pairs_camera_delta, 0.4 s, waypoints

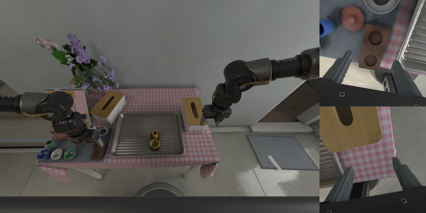R 257 85 603, 0 65 76, 100 -3 3, 68. L -339 195 598, 0 64 76, 100 0 0, 70. Base. Head 0 50. Camera 678, 0 -64 -77

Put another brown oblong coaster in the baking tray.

R: position x=+0 y=+0 z=+0 | L: position x=-1 y=+32 z=+39 rotation rx=+0.1 ry=-0.9 rz=-1.1 | base forward=+0 left=+0 turn_left=+0.0 | head pan=+0.1 tilt=+0.0
